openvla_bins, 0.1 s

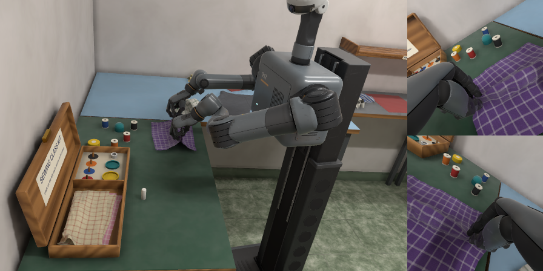R -132 -90 1718, -10 93 36, -99 -5 -15, 0, tips 14 43 123, 24 52 126, 6 57 122, -14 43 56. L -107 3 1555, -15 77 62, 98 6 16, 0, tips 17 -41 122, 24 -55 124, 6 -52 123, -14 -42 56. Camera 1625, 12 -87 -48

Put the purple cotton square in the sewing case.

128 124 125 128 128 128 0 128 128 128 128 128 128 128 128 128 128 128 128 127 125 126 128 127 127 0 128 128 128 128 128 128 128 128 128 128 128 128
